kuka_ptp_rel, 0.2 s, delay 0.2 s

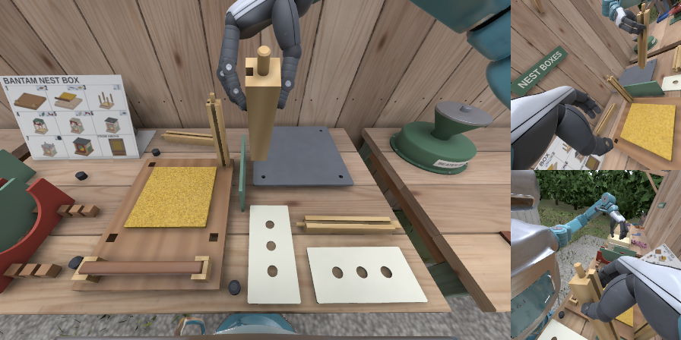R joints 117 20 -77 78 145 -88 -10, 370 -6 390, -52 -3 -86, -3 100 -2, 29, tips 15 23 124, 23 68 126, 7 66 126. L joints 99 102 -48 114 122 -78 -13, 355 400 373, 21 -14 -97, -80 55 -25, 50, tips 15 -14 124, 24 -79 125, 7 -80 125. Torso joints 290. Base. Head 0 48. Camera 154 0 493, 67 0 -74, 0 -100 0

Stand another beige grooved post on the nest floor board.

R: PTP_REL {A1 -5.53, A2 -4.10, A3 -0.63, A4 -0.91, A5 -0.44, A6 3.07, A7 1.03}
R: GRIP(14.3)
L: GRIP(50.5)
